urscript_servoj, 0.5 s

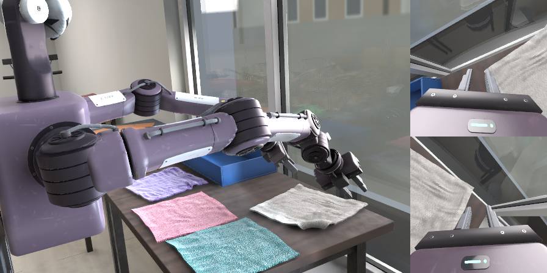R joints 96 6 -120 43 -41 -5 -94, 810 -104 87, 68 0 -73, 56 -65 52, 34. L joints 96 15 -119 47 -40 -4 -79, 811 173 85, 67 1 -75, -36 -87 -33, 30. Torso joints 650. Base. Camera -5 -877 544, 42 87 -25, 89 -45 -8
servoj([1.6691, 0.1077, -2.0974, 0.7557, -0.7155, -0.0840, -1.6417]) # right
rq_move(177) # right
servoj([1.6735, 0.2597, -2.0760, 0.8181, -0.6903, -0.0637, -1.3853]) # left
rq_move(185) # left
set_torso([0.650])
set_base([0.000, 0.000, 0.0000])

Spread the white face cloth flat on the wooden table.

servoj([1.6747, 0.1108, -1.9494, 0.7720, -0.9105, -0.1052, -1.3756]) # right
servoj([1.6960, 0.2989, -1.9469, 0.8653, -0.8840, -0.0759, -1.1376]) # left
rq_move(178) # left
set_base([0.000, 0.000, -0.0001])
